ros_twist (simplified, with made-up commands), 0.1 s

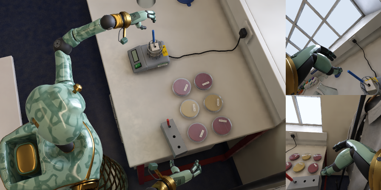R 428 -142 292, 33 62 -71, 93 -34 13, 76, tips 13 -5 104, 18 83 105, 3 83 105. L 462 442 311, 48 8 -88, -85 -22 -48, 34, tips 13 -16 105, 18 -62 105, 4 -63 105. Camera 239 -284 1421, 10 35 -93, 96 -27 0

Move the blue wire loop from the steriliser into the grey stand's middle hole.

right_twist: {linear: {x: 0.043, y: 0.090, z: -0.218}, angular: {x: -0.43, y: 0.21, z: 0.46}}
right_gripper: {position: 0.076}
right_thumb: {thumb_x: 0.000, thumb_y: 0.000, thumb_z: 0.000}
right_index: {index_x: 0.000, index_y: 0.000, index_z: 0.000}
right_middle: {middle_x: 0.000, middle_y: 0.000, middle_z: 0.000}
left_twist: {linear: {x: 0.027, y: 0.012, z: -0.075}, angular: {x: -0.09, y: 0.10, z: -0.08}}
left_gripper: {position: 0.030}
left_thumb: {thumb_x: 0.000, thumb_y: -0.026, thumb_z: -0.003}
left_index: {index_x: 0.000, index_y: 0.017, index_z: -0.001}
left_middle: {middle_x: 0.000, middle_y: 0.000, middle_z: 0.000}
